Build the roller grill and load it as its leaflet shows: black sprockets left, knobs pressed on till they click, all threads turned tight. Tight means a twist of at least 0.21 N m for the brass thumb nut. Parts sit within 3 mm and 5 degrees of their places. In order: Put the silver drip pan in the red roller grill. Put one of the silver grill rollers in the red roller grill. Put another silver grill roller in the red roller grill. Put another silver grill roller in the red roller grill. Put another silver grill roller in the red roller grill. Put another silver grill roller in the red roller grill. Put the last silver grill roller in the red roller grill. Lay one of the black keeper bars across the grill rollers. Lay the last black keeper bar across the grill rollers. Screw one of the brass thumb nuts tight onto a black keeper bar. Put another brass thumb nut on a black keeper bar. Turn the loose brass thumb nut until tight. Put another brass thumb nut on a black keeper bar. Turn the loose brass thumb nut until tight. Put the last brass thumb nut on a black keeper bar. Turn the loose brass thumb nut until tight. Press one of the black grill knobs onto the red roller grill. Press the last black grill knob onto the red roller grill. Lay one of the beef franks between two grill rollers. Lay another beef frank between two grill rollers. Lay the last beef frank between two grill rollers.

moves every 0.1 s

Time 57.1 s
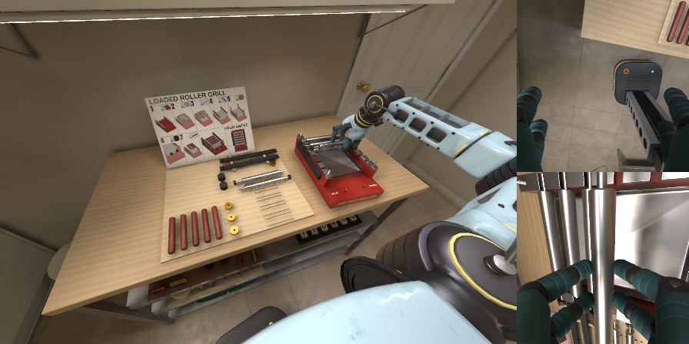C546 R580599388489591540522542412016t519484630i519516631m481516631r481484630e611552294 L390541256500600500588500547111t519566631i519434631m481434631r481566631e397509183 E472546

hold
R502499500501501499500
R500499499
hold
R500500499
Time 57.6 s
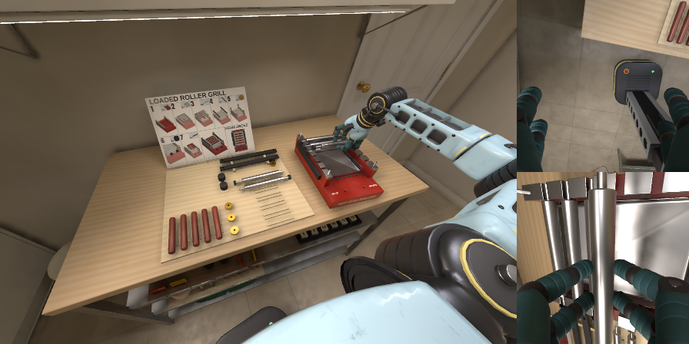C546 R581599389490591541521542412016t519484630i519516631m481516631r481484630e611554293 L390542256500600500588500547111t519566631i519434631m481434631r481566631e397509183 E472546

R499510499501500500500
R499520499
R499525499
R500524498
R500521498
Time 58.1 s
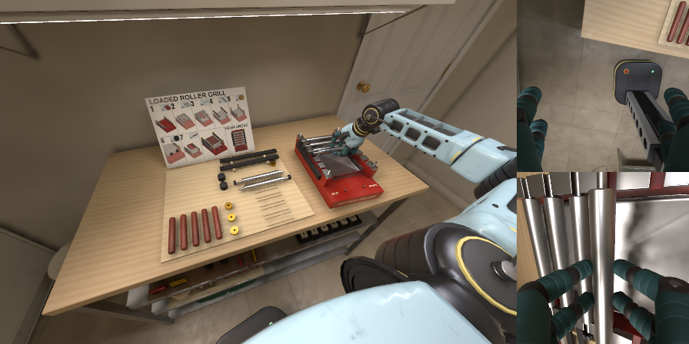C546 R581608389490590542521543412016t519484630i519516631m481516631r481484630e611554293 L390542256500600500588500547111t519566631i519434631m481434631r481566631e397509183 E472546

R500518498
R500512499
hold
hold
hold
R499500498t500505498i500492497m500492497r500508497
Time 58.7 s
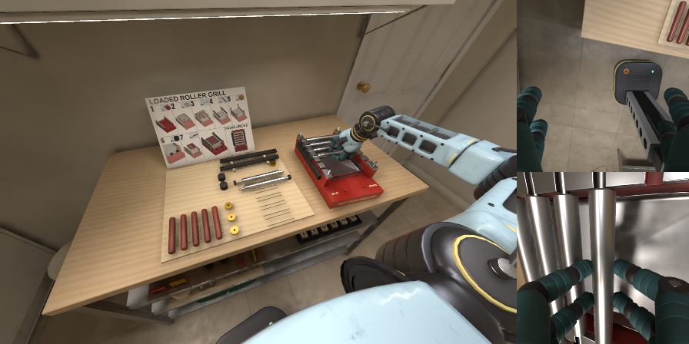C546 R581612389490590542521543412016t519484630i519516631m481516631r481484630e611554294 L390542256500600500588500547111t519566631i519434631m481434631r481566631e397509183 E472546

Rt500501500i500501500m500501500r500501500
Rt500498500i500502500m500502500r500498500
R500498498t500496500i500504500m500504500r500496500
R502489495
R502479491500499500500
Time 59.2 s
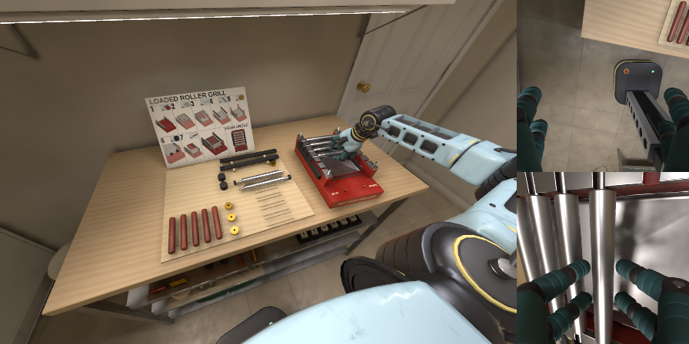C546 R581611388490590542521543412024t519480630i519520631m481520631r481480631e611554293 L390542256500600500588500547111t519566631i519434631m481434631r481566631e397509183 E472546

R496469486499492500500
R487466482498482499500t500499500i500501500m500501500r500499500
R474472481495466497500r500499500
R463482482493451496500t500499500i500501500
R454493484492442494500r500499500
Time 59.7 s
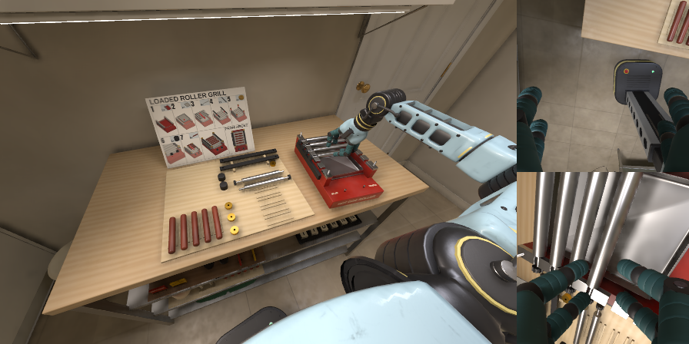C546 R572600381478593530557537427027t519479630i519522631m481521631r481479631e611553292 L390542256500600500588500547111t519566631i519434631m481434631r481566631e397509184 E472546

R449500486493438493500
R447504486494437492500
R447507486496437491500
R446509486498438491500e470492537 Le500500500
R446511486500439491500e467491536
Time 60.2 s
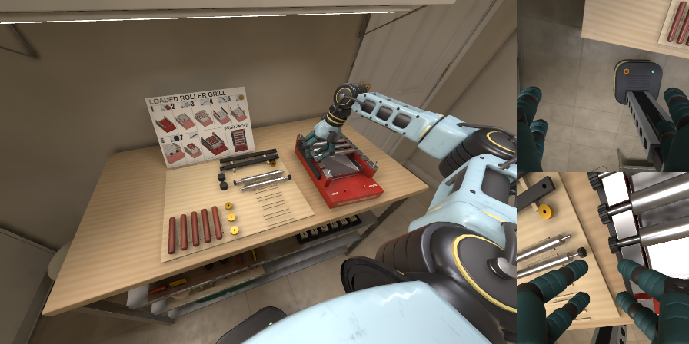C546 R550603375478597500597522502027t519479631i519522631m481521631r481478631e602551307 L390542256500600500588500547111t519566631i519434631m481434631r481566631e397509183 E472546

R446512487502439491500
R447513487503439491500
R447514487505438492500
R448515486507438493500
R448515486508438495500
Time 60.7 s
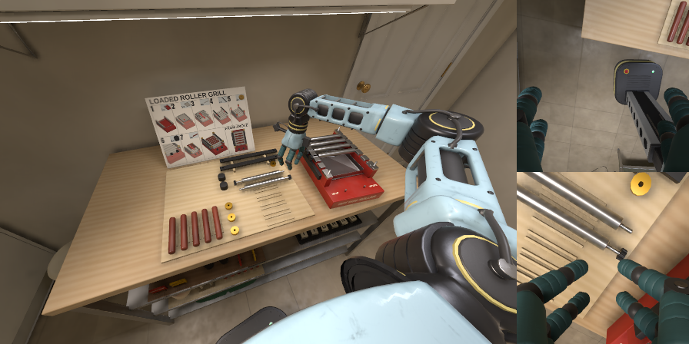C546 R527609369495600493558508581027t519479631i519522631m481521631r481478631e587548320 L390542256500600500588500547111t519566631i519434631m481434631r481566631e397509183 E472546

R450515487509439496500
R452515488509441498500e472499514
R457514489509445500500
R467511491508455501500
R478508493506467501500
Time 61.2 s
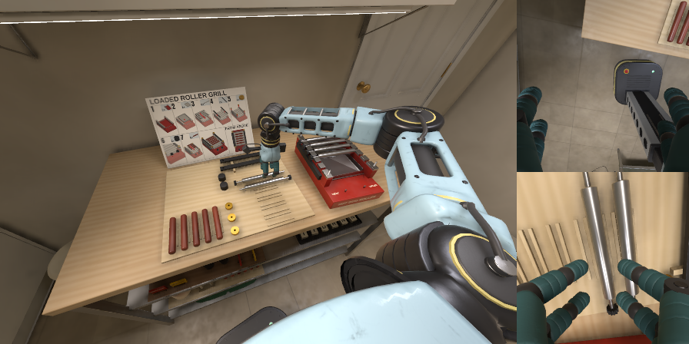C546 R509615366499600505481495598027t519479631i519522631m481521631r481478631e576549326 L390542256500600500588500547111t519566631i519434631m481434631r481566631e397509183 E472546

R489504496503481501500
hold
hold
hold
R501512499501500501500
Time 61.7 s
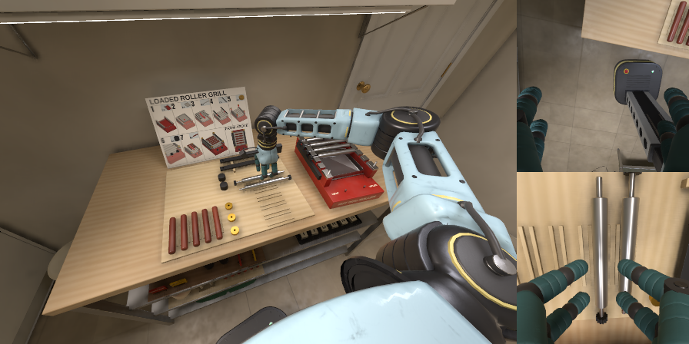C546 R507616365498600506470494595027t519479631i519522631m481521631r481478631e575549326 L390542256500600500588500547111t519566631i519434631m481434631r481566631e397509183 E472546

R500525499
R501533499
R500532499501500500500
R501528499
R501524499
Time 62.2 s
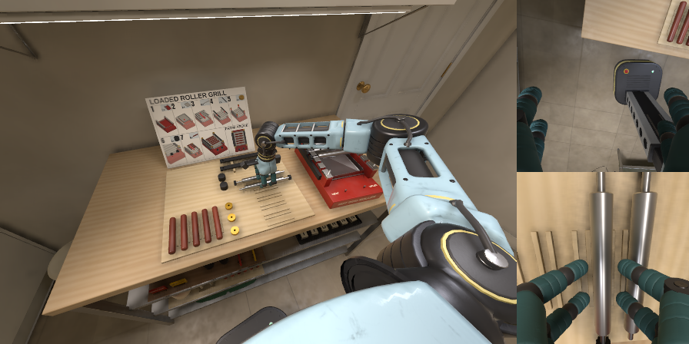C546 R507629365498600507469493595027t519479631i519522631m481521631r481478631e574554327 L390542256500600500588500547111t519566631i519434631m481434631r481566631e397509183 E472546

R501515499
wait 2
Rt500499501r500499501
hold
Rt500504501i500495500m500496500r500503501
Rr500504500
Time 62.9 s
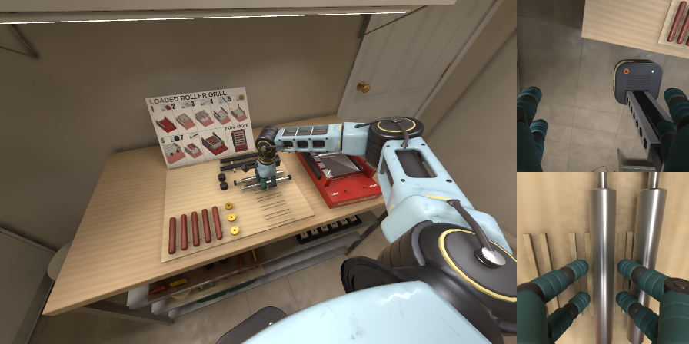C546 R507632365498600507469492595026t519479631i519521631m481521631r481479631e573555327 L390542256500600500588500547111t519566631i519434631m481434631r481566631e397509183 E472546

Rt500505500m500496500r500505500
Rt500506500i500495500m500496500r500505500
Rt500506499i500500501m500496500r500505500
Rt500503499i500497499m500498499r500503499
Rt500506497i500490496m500491497r500509496
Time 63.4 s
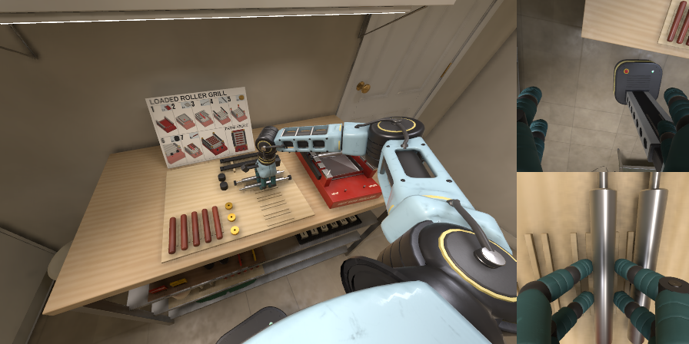C546 R507632365498600507469492595019t519484632i519519632m481518631r481483632e573555327 L390542256500600500588500547111t519566631i519434631m481434631r481566631e397509183 E472546

Rt500509496i500483493m500485494r500514494
R500499500t500511495i500482492m500483493r500516493
R500490499i500483493
R502478500500502500500t500510496r500515494
R510468501499511500500i500484494m500485494
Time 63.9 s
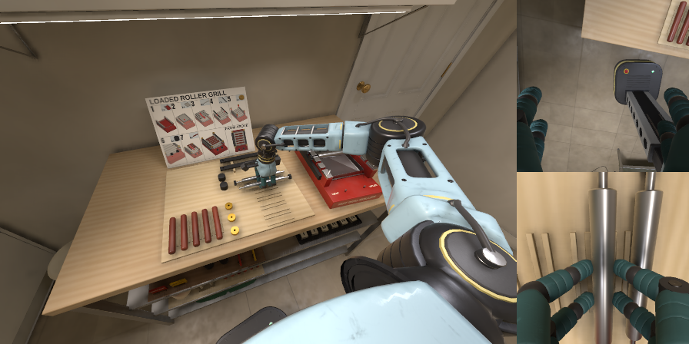C546 R507629365498600507470492595016t519484631i519516631m481516630r481484631e574554327 L390542256500600500588500547111t519566631i519434631m481434631r481566631e397509183 E472546

R521463503496523500500
R534465506494538500500e517486492
R544467508491550500500
R550471510490558501500
R553474510490561503500
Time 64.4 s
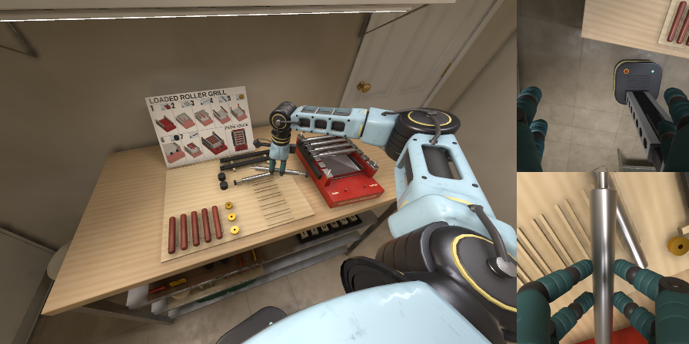C546 R520614368499600499525501597016t519484631i519517631m481516631r481484631e582548323 L390541256500600500588500547111t519566631i519434631m481434631r481566631e398509183 E472546

R554476510491562504500
R555477510492562506500
R555479509493562507500
R555481509495561508500
R554482508496561509500
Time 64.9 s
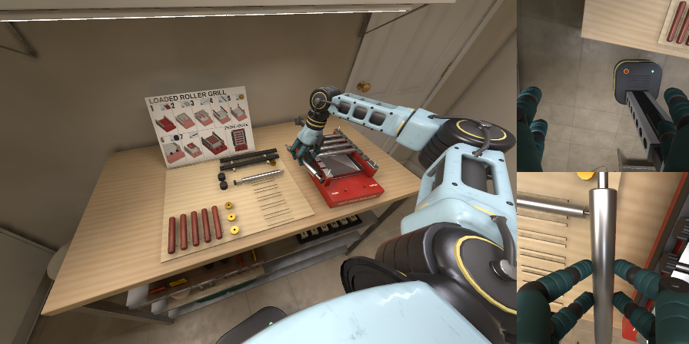C546 R543605372485599495591516538016t519484631i519517631m481516631r481484631e596549313 L390541256500600500588500547111t519566631i519434631m481434631r481566631e397509183 E472546

R553483508498561509500
R553484508500561510500
R552485507502561509500
R551487507504561509500
R549489506505560508500
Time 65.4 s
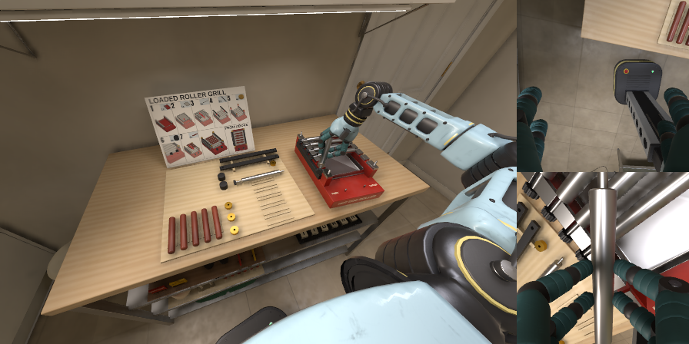C546 R566598376474595516582530452016t519484631i519517631m481516631r481484631e609552297 L390541256500600500588500547111t519566631i519434631m481434631r481566631e397509183 E472546

R546493506507558506500
R541497505507555505500e512507472 Le499500501
R530502504506544503500e508507479
R520505502505531502500
R510505500503517501500
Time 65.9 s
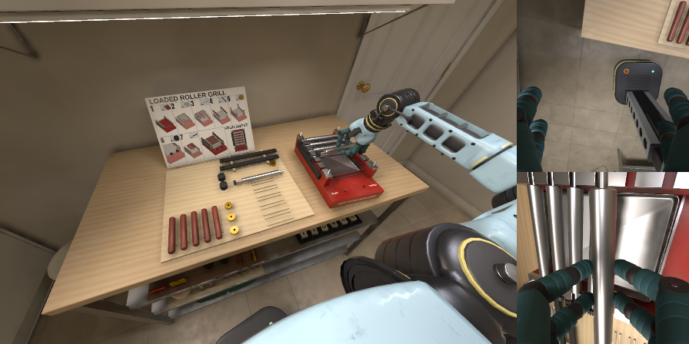C546 R582598380488591540527542413016t519484631i519517631m481516631r481484631e614555286 L390541256500600500588500547111t519566631i519434631m481434631r481566631e397509184 E472546

R504503499
hold
hold
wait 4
R499498498
hold
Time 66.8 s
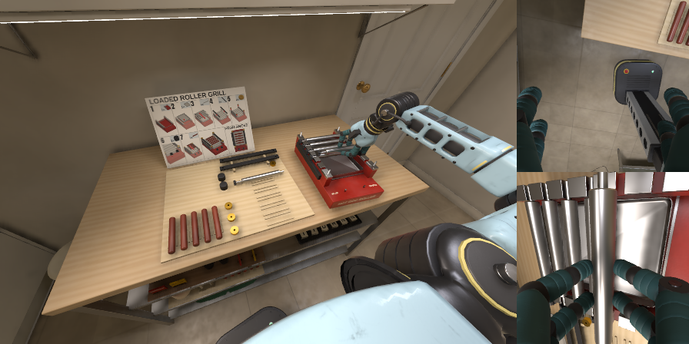C546 R583599380490591541521543412016t519484631i519517631m481516631r481484631e614555285 L390541256500600500588500547111t519566631i519434631m481434631r481566631e397509183 E472546

hold
hold
R500510499
R500521499500499500500
R500527499
